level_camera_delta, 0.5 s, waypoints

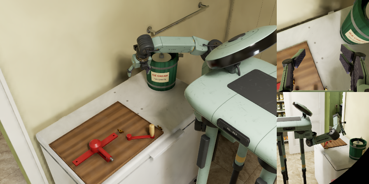R -36 831 1218, -17 89 42, 93 0 38, 87. Base. Camera 1067, -3 62 78, 100 4 0

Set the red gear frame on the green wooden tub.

R388563345476475490500 B500500500
